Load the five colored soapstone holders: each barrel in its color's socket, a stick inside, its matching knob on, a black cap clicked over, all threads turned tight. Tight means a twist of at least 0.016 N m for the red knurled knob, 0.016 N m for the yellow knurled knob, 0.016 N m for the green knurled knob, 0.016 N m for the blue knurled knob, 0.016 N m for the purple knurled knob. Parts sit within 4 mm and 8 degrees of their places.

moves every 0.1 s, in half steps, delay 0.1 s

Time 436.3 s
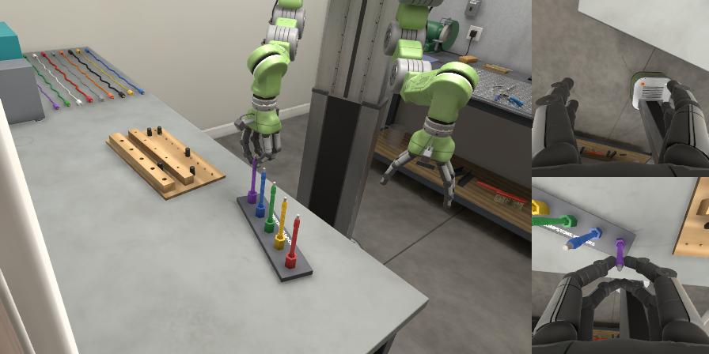C533 R506631473500600500435500576007t519488646i518511646m482505643r482494643e518573549 L600624439500600500414500552126t518574647i518426647m482426647r482574647e607580514

R503498486500616500500
R500498486500616500500
R496498485499618501500
R491498486499618501500
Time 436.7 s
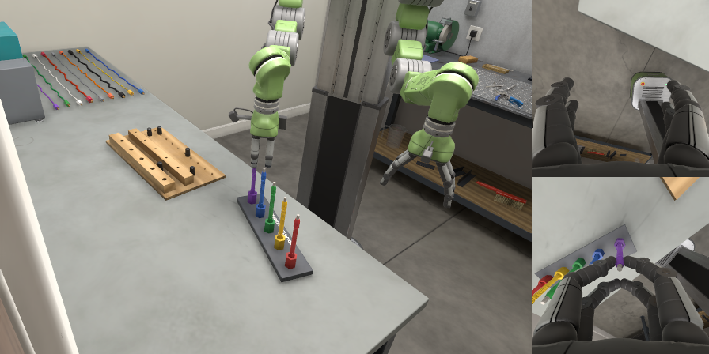C533 R507631469500600500517500599007t519488646i518511646m482505643r482494643e518576545 L600624439500600500414500552126t518574647i518426647m482426647r482574647e607580514

R489498489500616500500
R486498492500616500500
R483498495500618500500
R482498499499618501500
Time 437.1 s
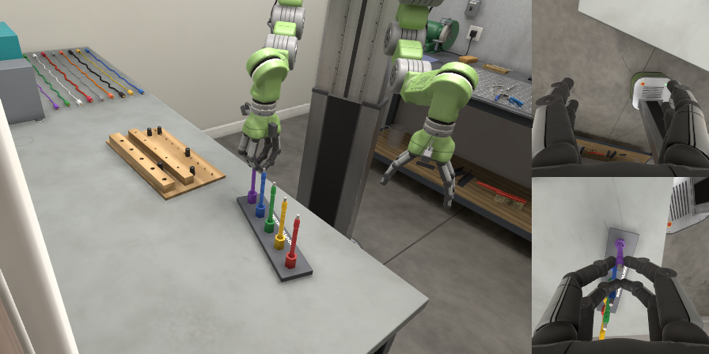C533 R505631466500600500587500549007t519488646i518511646m482505643r482494643e517578542 L600624439500600500414500552126t518574647i518426647m482426647r482574647e607580514

R483498503499616501500
R482498507499616499500
R482498510499616499500
R486498514500616500500
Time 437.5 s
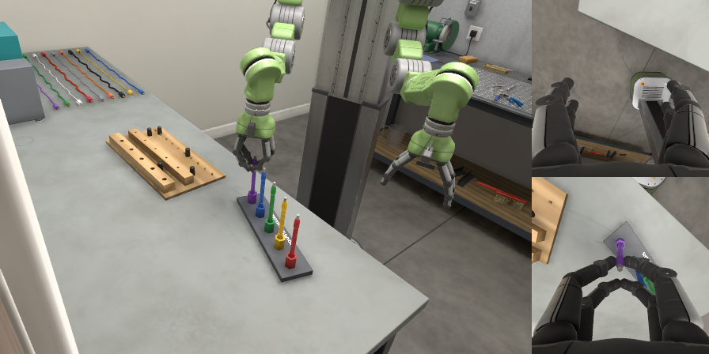C533 R502631465500600500596500474007t519488646i518511646m482505643r482494643e515580541 L600624439500600500414500552126t518574647i518426647m482426647r482574647e607580514

R489498517500616500500
R490500519500618500500
R495500520500618500500
R499498521500612500500
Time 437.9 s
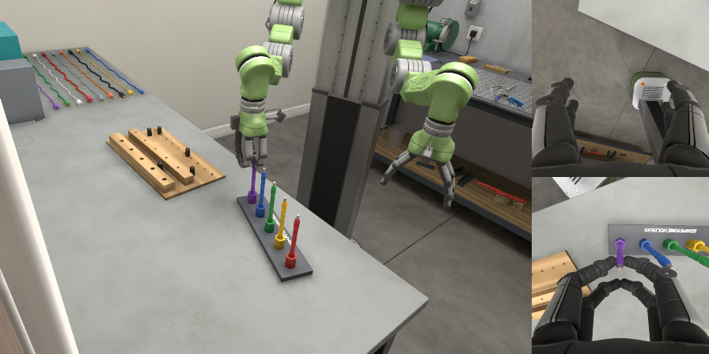C533 R498631468500600500530500405007t519488646i518511646m482505643r482494643e514584543 L600624439500600500414500552126t518574647i518426647m482426647r482574647e607580514

R500498520500606500500
R503498514500588500500t500507498i500491497m500494498r500506498
R504498510500562500500t500499500i500499500m500499500r500501500
R503498508500536500500i500501500m500501500r500499500
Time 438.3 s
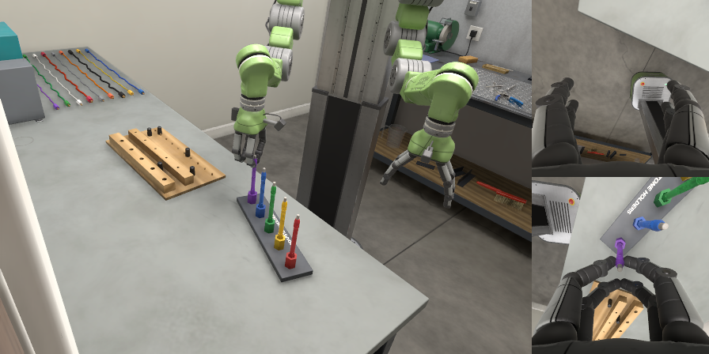C533 R499631472500600500455500411007t519488646i518511646m482506644r482494643e515587545 L600624439500600500414500552126t518574647i518426647m482426647r482574647e607580514

R500498506500514500500t500498500i500501500m500501500r500498500
Rt500499499i500502499m500502499r500498499
Rt500498500i500503500m500503500r500497500
R500500503500500500500r500498500
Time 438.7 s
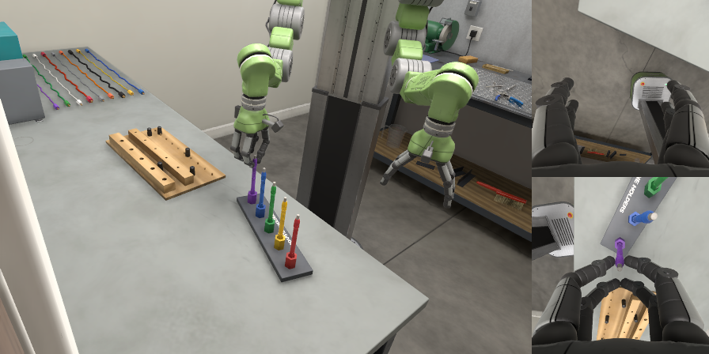C533 R499631472500600500441500420012t519485646i518513646m482507644r482492644e515588546 L600624439500600500414500552126t518574647i518426647m482426647r482574647e607580514

Rm500505501r500496501
R500498503t500499500i500502500m500506502r500495502
Rt500498500m500506502r500494502
R499498501500490500500m500505502r500495502
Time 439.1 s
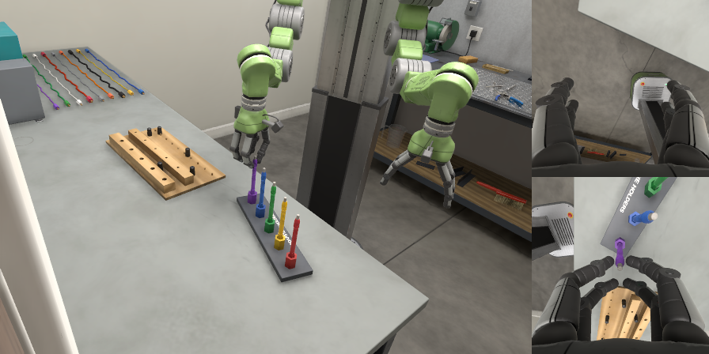C533 R499631472500600500440500420015t519484646i518516646m482511644r482489644e515588546 L600624439500600500414500552126t518574647i518426647m482426647r482574647e607580514

R497498500500470500500i500501500r500496501
R496498496500444500500m500502501
R496500490500418500500
R497498486500398500500m500501500
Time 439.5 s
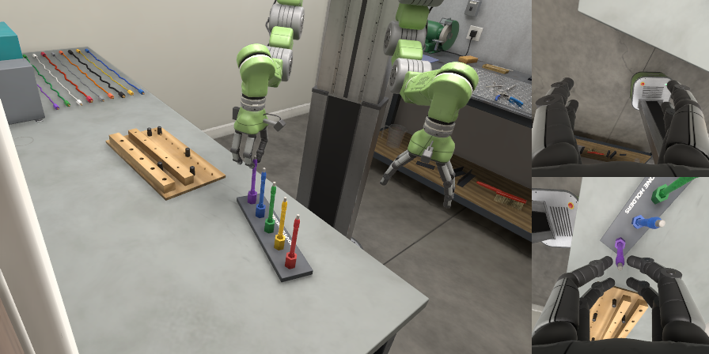C533 R498631472500600500461500408019t519482646i518517646m482517646r482483646e515587545 L600624439500600500414500552126t518574647i518426647m482426647r482574647e607580514

R500498486499388499500
R504498487500384500500
R507498487500384500500
R511498489500382500500
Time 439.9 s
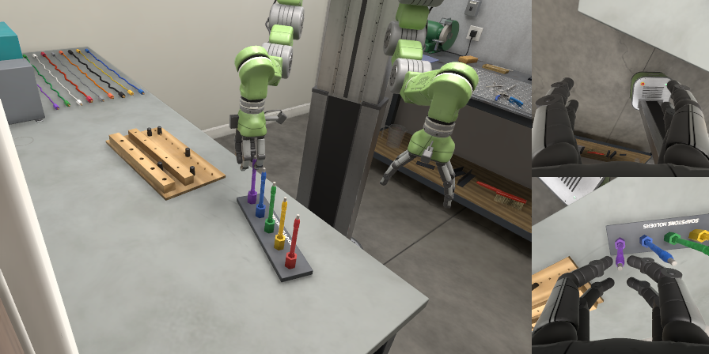C533 R498631468500600500540500408019t519482646i518517646m482517647r482483646e514584542 L600624439500600500414500552126t518574647i518426647m482426647r482574647e607580514

R513498493500384500500
R517498497500384500500
R517498500500384500500
R517500503500382500500
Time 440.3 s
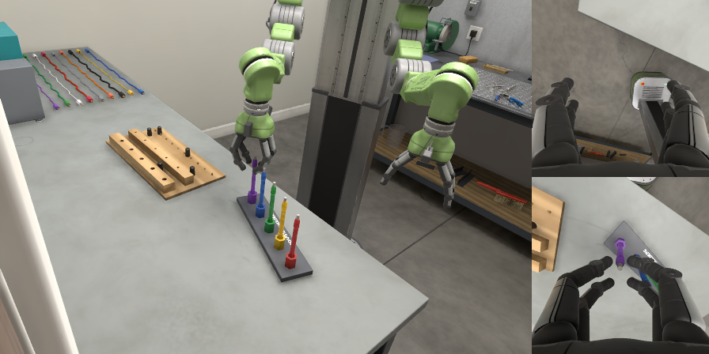C533 R501631465500600500596500473019t519482646i518517646m482517647r482483646e515581541 L600624439500600500414500552126t518574647i518426647m482426647r482574647e607580514

R518500507500384500500
R516498510500384500500
R513498515500384500500
R510498518499384499500
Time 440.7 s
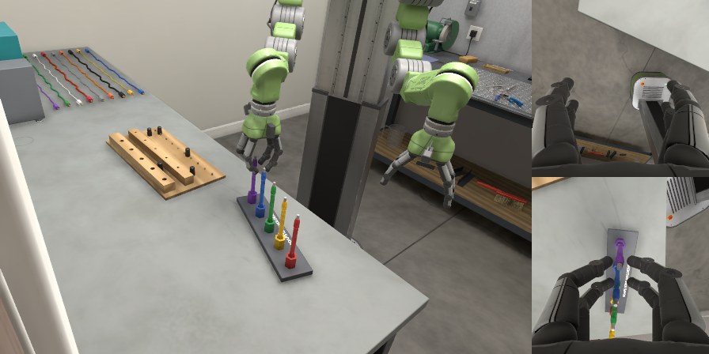C533 R505631466500600500582500558019t519482646i518517646m482517647r482483646e517579542 L600624439500600500414500552126t518574647i518426647m482426647r482574647e607580514

R507498518500382500500
R503498520500382500500
R500498520500384500500
R496500521500384500500
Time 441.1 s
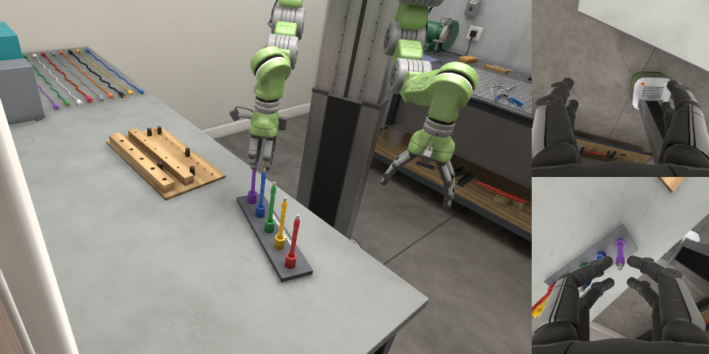C533 R507630469500600500507500600019t519482646i518517646m482517647r482483646e518578546 L600624439500600500414500552126t518574647i518426647m482426647r482574647e607580514

R492500520500384500500
R489500517500386500500
R487498513500394500500
R487498510500412500500t500504500i500496500m500495500r500504500
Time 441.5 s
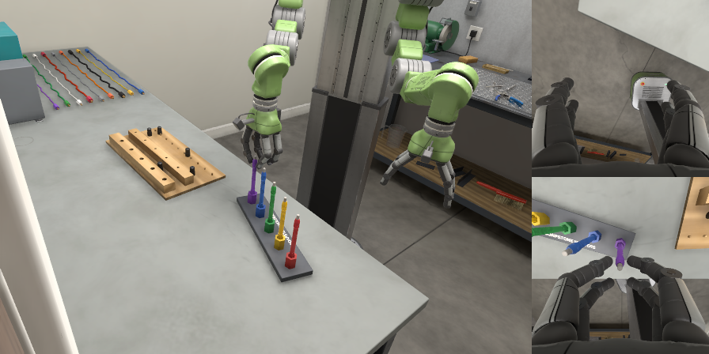C533 R506631473500600500435500576019t519482646i518517646m482517647r482483646e518576549 L600624439500600500414500552126t518574647i518426647m482426647r482574647e607580514

R490500507500438500500
R494498506500464500500t500504500m500495500
R497498503500484500500t500504500i500496500m500496500r500504500
Rt500503499i500495498m500495498r500505498
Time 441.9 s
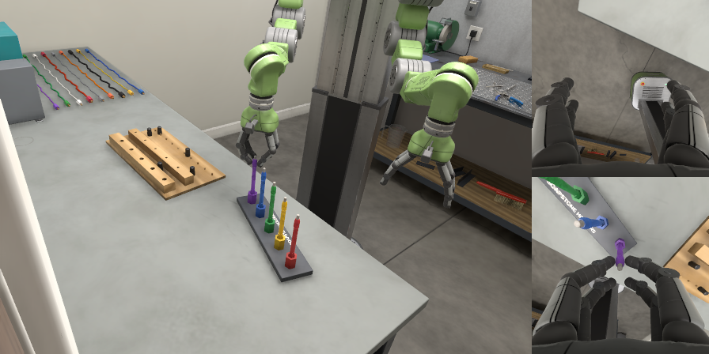C533 R504631474500600500404500527012t519486646i518514646m482513647r482486646e517574550 L600624439500600500414500552126t518574647i518426647m482426647r482574647e607580514

Rt500508497i500488495m500488495r500512495
Rt500512494i500481491m500482491r500517492
R503498503500512500500
R504498501500530500500t500513495i500482492m500487494r500512495
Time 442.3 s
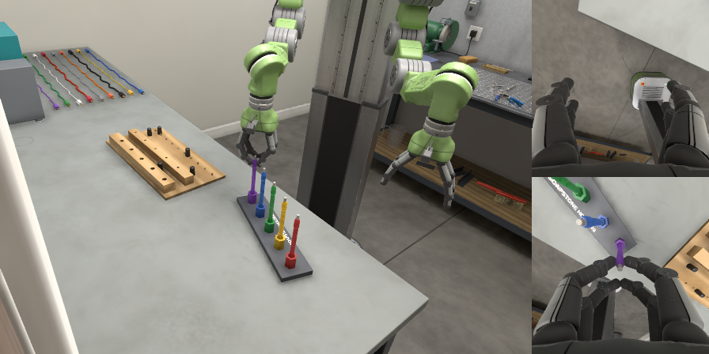C533 R504631474500600500403500525008t519488646i518512645m482505644r482493643e517574550 L600624439500600500414500552126t518574647i518426647m482426647r482574647e607580514

R507498498500556500500t500512495
R511498497500582500500
R513498493500602500500t500511495i500484493m500490495r500510495
R510498490499612501500i500483493m500488494r500511495
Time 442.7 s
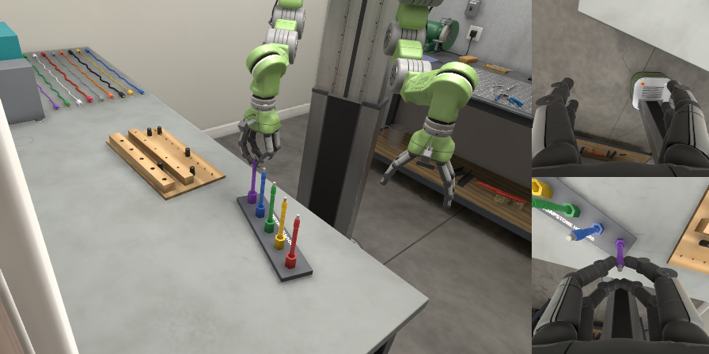C533 R505631473500600500421500561007t519489646i518512645m482505644r482494644e518576549 L600624439500600500414500552126t518574647i518426647m482426647r482574647e607580514

R507498487499616501500m500489494
R503498486500616500500
R500498486500618500500i500484493m500489495
R496498485500618500500
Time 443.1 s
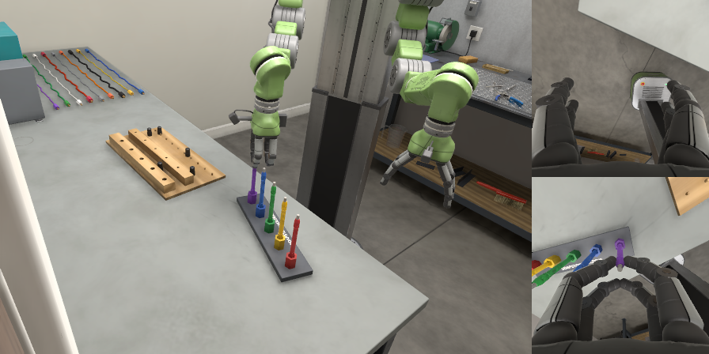C533 R507631470500600500495500600007t519488646i518512646m482505644r482494644e518578546 L600624439500600500414500552126t518574647i518426647m482426647r482574647e607580514

R493498487499616499500
R489498489497616500500i500485493m500490495r500510495
R486498492499616501500t500510496r500509496
R483498495500618500500i500485494
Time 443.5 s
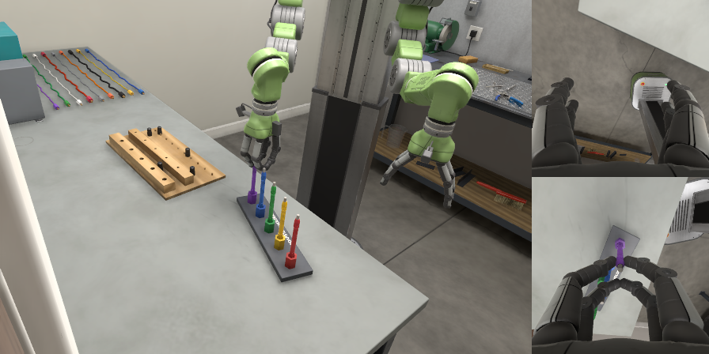C533 R506631466500600500574500567007t519489646i518512646m482505644r482494644e517580542 L600624439500600500414500552126t518574647i518426647m482426647r482574647e607580514

R482498499500616500500
R482498502500618500500
R483498506500616500500
R483498512500616500500i500486494m500491496r500508496
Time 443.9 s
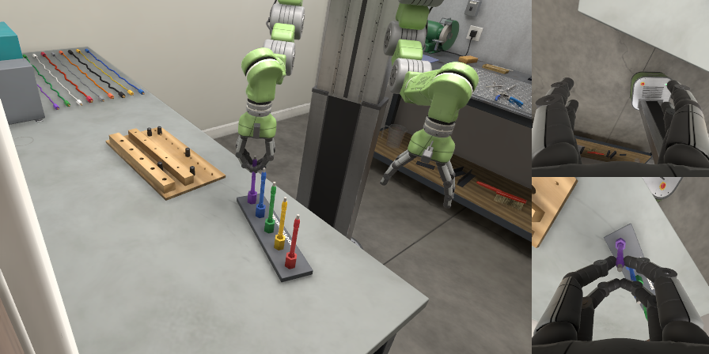C533 R502631465500600500599500484007t519488646i518512646m482505644r482494644e516581540 L600624439500600500414500552126t518574647i518426647m482426647r482574647e607580514

R485498516499618501500t500509496i500487494m500492496
R488498516499616501500r500508497
R490500519499616499500
R495498520499616499500i500487495
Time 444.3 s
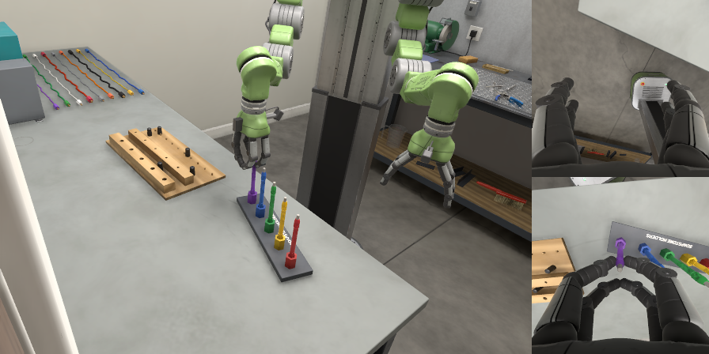C533 R499631467499600500559500420007t519488646i518512646m482505644r482494644e514584542 L600624439500600500414500552126t518574647i518426647m482426647r482574647e607580514

R499498521500612500500
R503500520500606500500
R504500515500588500500t500505498i500493497m500496498r500504498
R503498511500562500500t500499500i500499500m500499500r500501500
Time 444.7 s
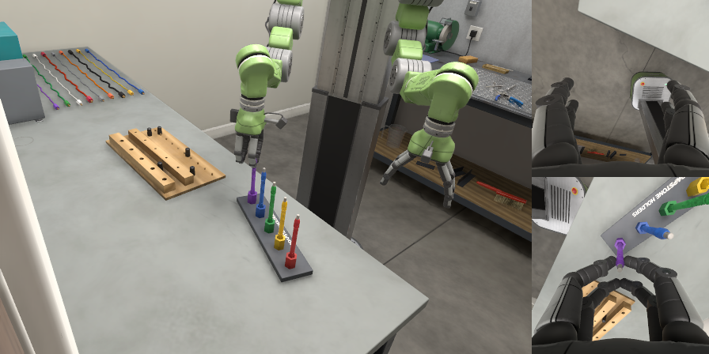C533 R498631471500600499469499405007t519488646i518512646m482505644r482494644e514588545 L600624439500600500414500552126t518574647i518426647m482426647r482574647e607580514

R502498507500538500500i500501500m500501500r500499500
Rt500499500i500501500m500501500r500498500
R500498503t500498500i500502500m500502500r500498500
R500498503500500500500t500497500i500503500m500503500r500497500
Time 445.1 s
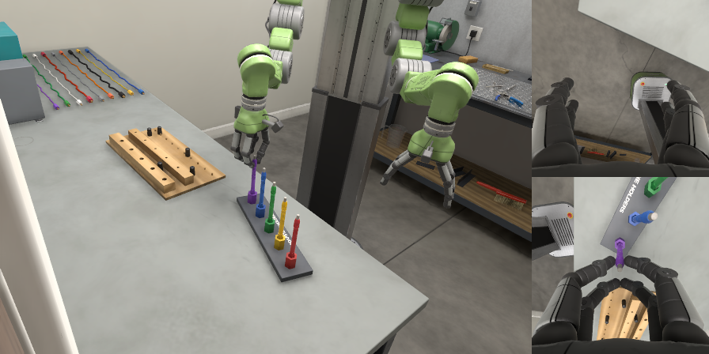C533 R499631472500600500440500420011t519486646i518513646m482507645r482492645e515589545 L600624439500600500414500552126t518574647i518426647m482426647r482574647e607580514

Rt500497500i500503500m500503500r500497500
Rm500507501r500495501
Ri500502500m500507501r500494501
Rm500506502r500494502
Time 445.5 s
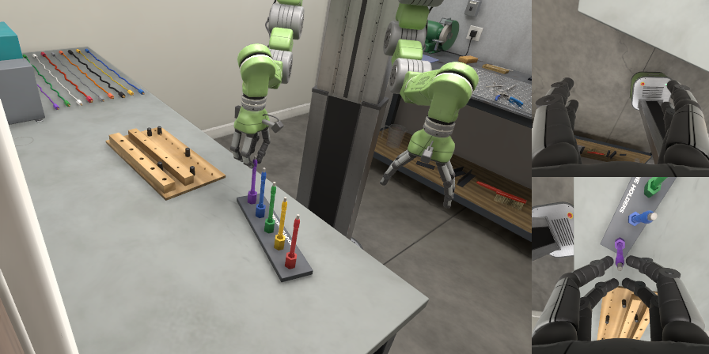C533 R499631472500600500440500420017t519483646i518516646m482510645r482489645e515589545 L600624439500600500414500552126t518574647i518426647m482426647r482574647e607580514

R499498501500488500500m500504501
R497498500500470500500t500499500
R496498496500444500500m500502500
R494498492500418500500r500499500
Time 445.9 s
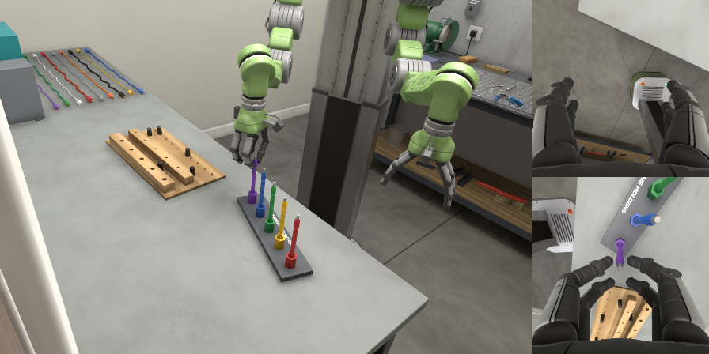C533 R499631472500600500449500414018t519483646i518517646m482516646r482483646e515589545 L600624439500600500414500552126t518574647i518426647m482426647r482574647e607580514

R497498486500398500500
R500498486500388500500
R504498487500384500500
R507498487500384500500
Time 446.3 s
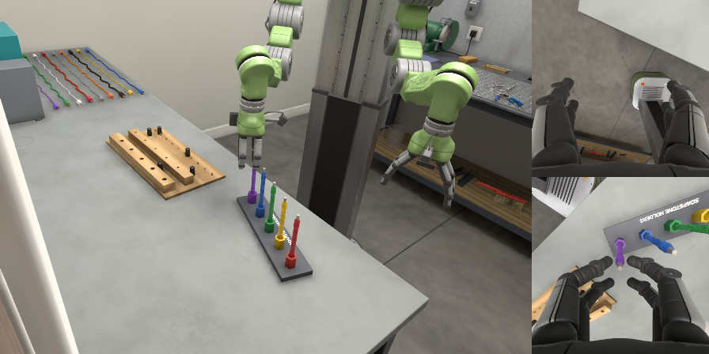C533 R498631469500600500519500402019t519482646i518517646m482518646r482482646e514586543 L600624439500600500414500552126t518574647i518426647m482426647r482574647e607580514

R511498489500384500500
R514498491500382500500
R517498494500382500500
R517500500500384500500
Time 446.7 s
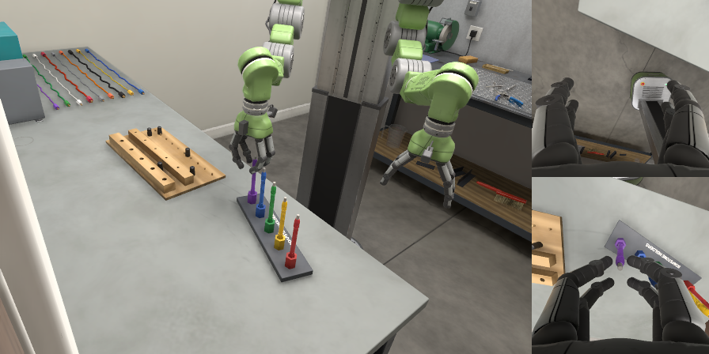C533 R500631466500600500582500443019t519482646i518517646m482518646r482482646e515583540 L600624439500600500414500552126t518574647i518426647m482426647r482574647e607580514

R517500505500384500500
R517498508500384500500
R516498510500384500500
R513498513500384500500
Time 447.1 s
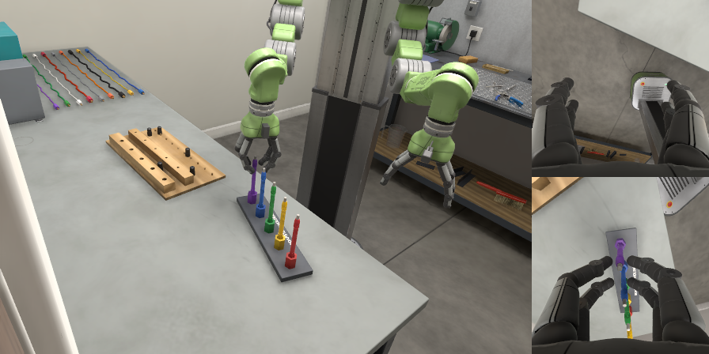C533 R504631466500600500596500528019t519482646i518517646m482518646r482482646e517581541 L600624439500600500414500552126t518574647i518426647m482426647r482574647e607580514

R510498518500382500500
R509498520501382499500
R503500520501384499500
R500500520500384500500
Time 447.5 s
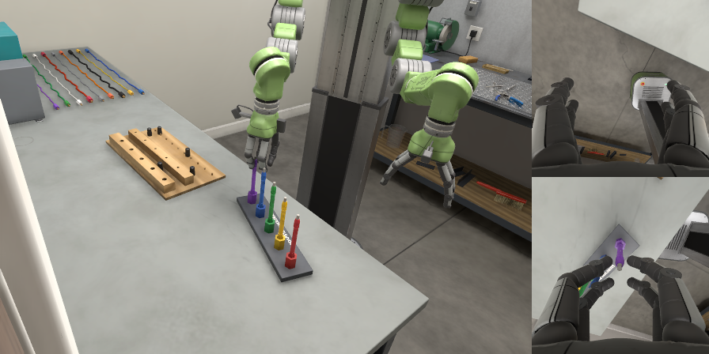C533 R507631469500600500529500596019t519482646i518517646m482518646r482482646e518580544 L600624439500600500414500552126t518574647i518426647m482426647r482574647e607580514

R496498521500382500500
R492498520500382500500
R489498517500388500500
R487500513500394500500
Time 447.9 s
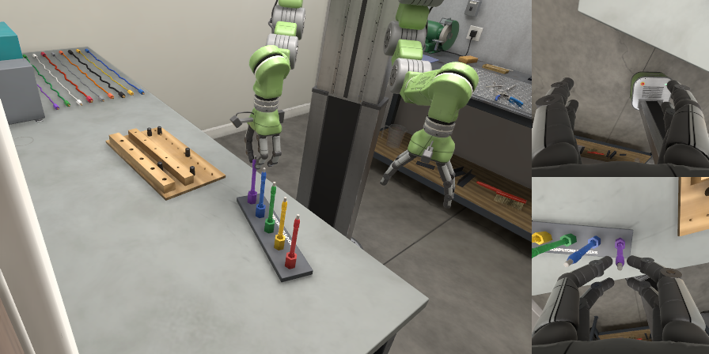C533 R506631472500600500444500583019t519482646i518517646m482518646r482482646e518578548 L600624439500600500414500552126t518574647i518426647m482426647r482574647e607580514

R487500510500412500500t500505500i500495500m500496500r500505500
R490498507500438500500
R494498506500464500500m500496500
R497498503500484500500t500504500i500497500m500496500r500504500
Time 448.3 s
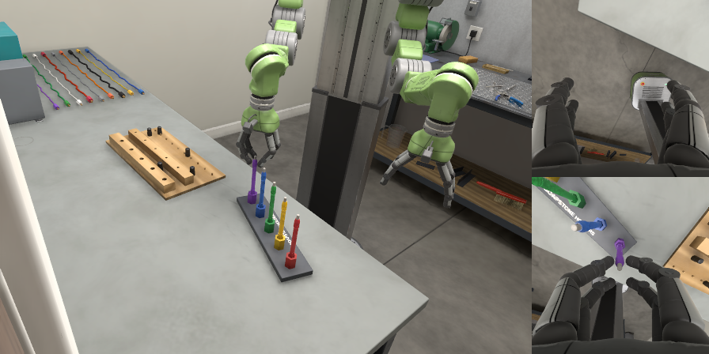C533 R504631474500600500405500532013t519485646i518514647m482515646r482485647e517576550 L600624439500600500414500552126t518574647i518426647m482426647r482574647e607580514

Rt500504499i500493498m500494498r500506498
Rt500509496i500486494m500488495r500513495
Rt500512494i500480491m500484492r500517492
Rt500511495i500483492m500489495r500511494
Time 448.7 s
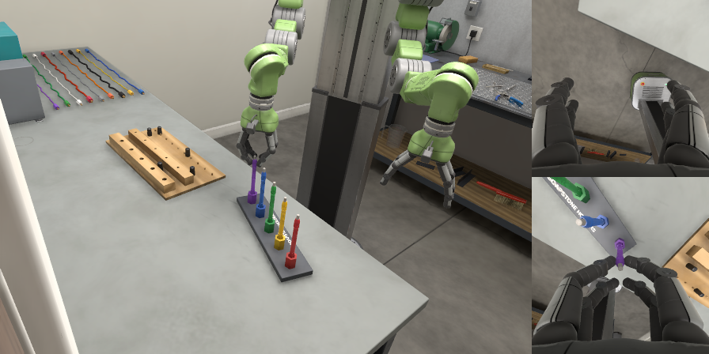C533 R504631474500600500403500525009t519488647i518512647m482509645r482492645e517576550 L600624439500600500414500552126t518574647i518426647m482426647r482574647e607580514

R503498503500510500500t500512494i500482491m500489494r500511494e500486500 Le500502497
R504498501500528500500i500481491m500488494r500511494
R507498498499554499500
R510498496499580499500t500513494i500481491
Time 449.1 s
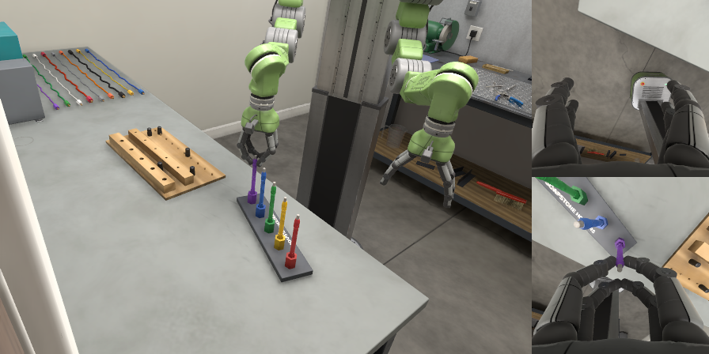C533 R504631474500600500406500534007t519488646i518511646m482506643r482495643e518574550 L600623439500600500414500552126t518574647i518426647m482426647r482574647e607580514

R511498494500598500500
R510498490500608500500
R508498489500610500500
R504498487500612500500
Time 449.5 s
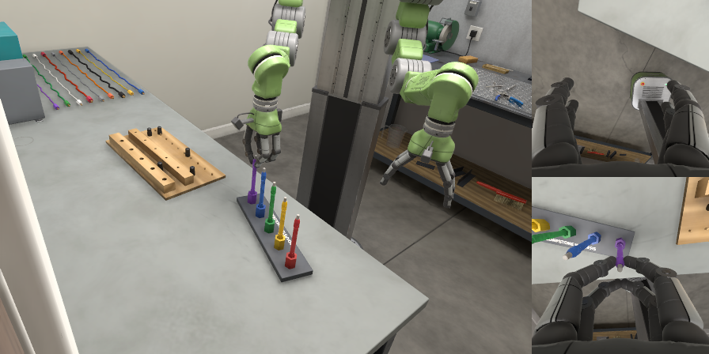C533 R507631472500600500450500587007t519488646i518511646m482506643r482495643e518577548 L600624439500600500414500552126t518574647i518426647m482426647r482574647e607580514

R500498486499612501500
R497498486499612501500
R496498487500612500500
R491498489500612500500
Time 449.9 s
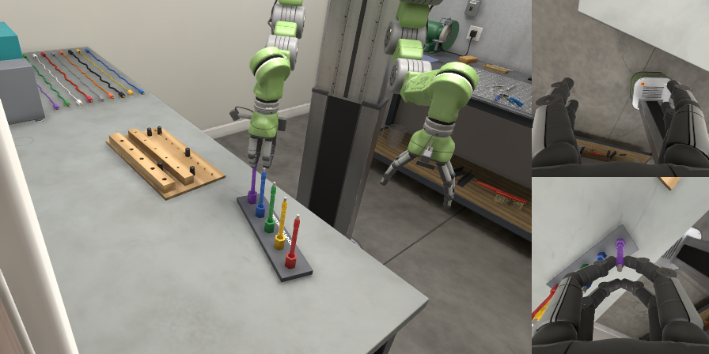C533 R507631468500600500532500595007t519488646i518511646m482506643r482495643e518579544 L600624439500600500414500552126t518574647i518426647m482426647r482574647e607580514

R487498490500612500500
R484498493500612500500
R483498497499612501500
R482498502499612501500
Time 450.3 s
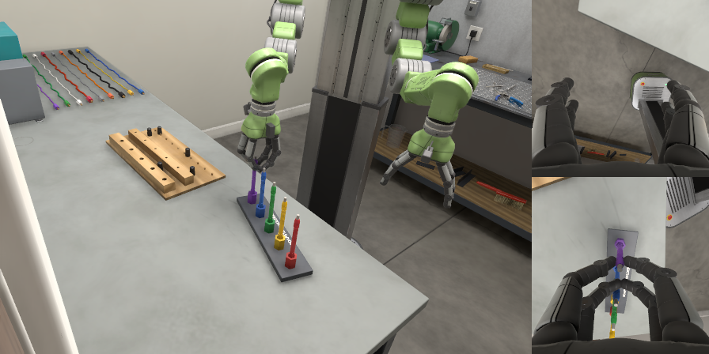C533 R504631466500600501592500539007t519488646i518511646m482506643r482495643e517580541 L600624439500600500414500552126t518574647i518426647m482426647r482574647e607580514

R482498505499612499500
R482498507499612499500
R483498512500612500500
R486498514500612500500
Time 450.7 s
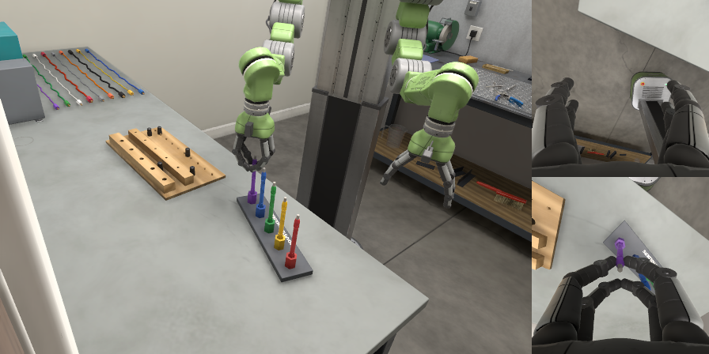C533 R501631466500600500590499456007t519488646i518511646m482506643r482495643e515582541 L600624439500600500414500552126t518574647i518426647m482426647r482574647e607580514

R490498516500612500500
R493498518500612500500
R495498520500612500500
R497498520500612500500t500510495i500484492m500491496r500509495
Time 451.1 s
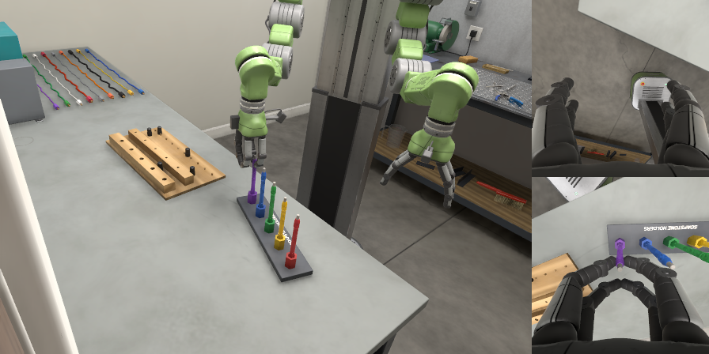C533 R498631469500600500526500404007t518488646i518511646m482506643r482495643e514585543 L600624439500600500414500552126t518574647i518426647m482426647r482574647e607580514

R500498520500608500500t500512495i500482492m500489495r500511495
R505498518500602500500t500513494i500481491m500488494r500512494
R503500514500584500500t500506497i500490496m500494497r500506497
R500500511500560500500t500499500i500501500m500500501r500501500
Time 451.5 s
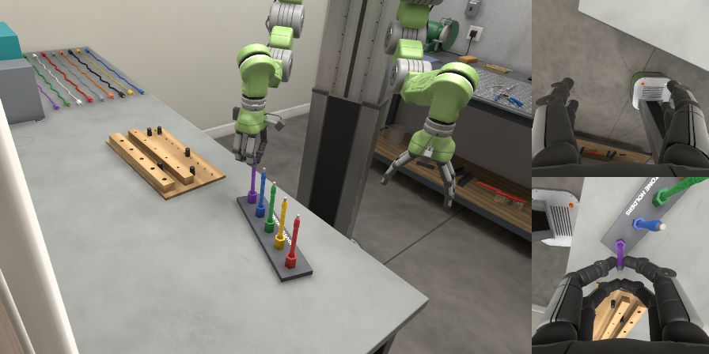C533 R499631472500600500456500410006t518489646i518511646m482506643r482495643e515588545 L600624439500600500414500552126t518574647i518426647m482426647r482574647e607580514

R500498508500536500500t500497501i500503501m500501500r500499500
Rt500497501i500504501m500502500r500498500
R499500507t500497500i500503500m500502499
Rt500497500i500504500m500503500r500497500
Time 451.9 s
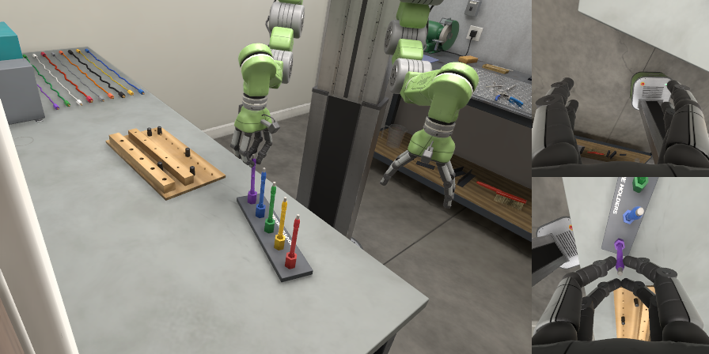C533 R500630473500600500425500434008t518488646i518512646m482508644r482494644e515589546 L600624439500600500414500552126t518574647i518426647m482426647r482574647e607580514

R500498503500500500500t500497500m500502500
Ri500503500m500503501r500495501
Rm500505502r500494502
Rt500499500m500506502r500494502
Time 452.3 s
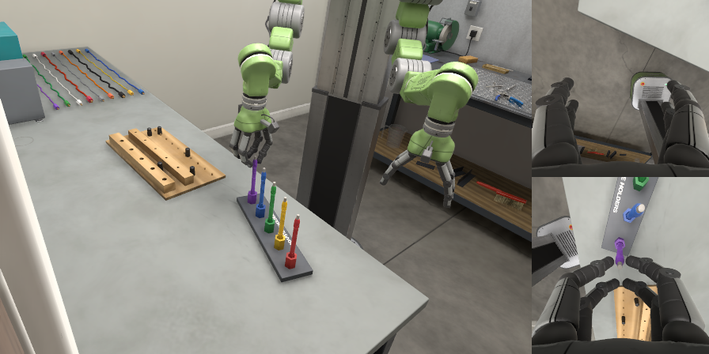C533 R499631473500600500425500434016t518484646i518516646m482511644r482490644e515589546 L600624439500600500414500552126t518574647i518426647m482426647r482574647e607580514

R500496503t500497501i500503501m500507502r500492502
R500486503t500496500i500504500m500506501
R500474503t500497500r500495501
R500464503i500502500m500503501
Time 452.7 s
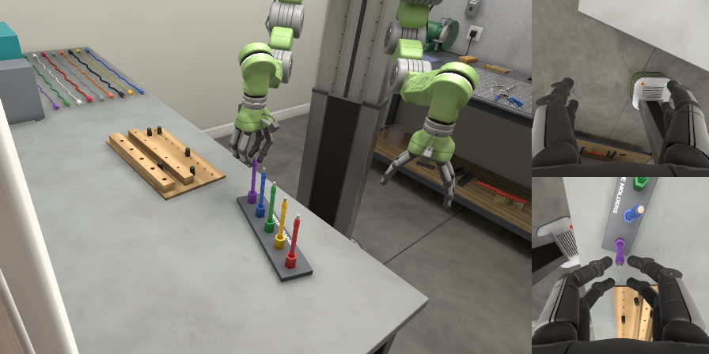C533 R500629473500600500425500434021t518481647i518518647m482518646r482482646e515589546 L600624439500600500414500552126t518574647i518426647m482426647r482574647e607580514

R497460503500498500500
R486470509501492501500
R471486516506484503500
R451500522507470507500
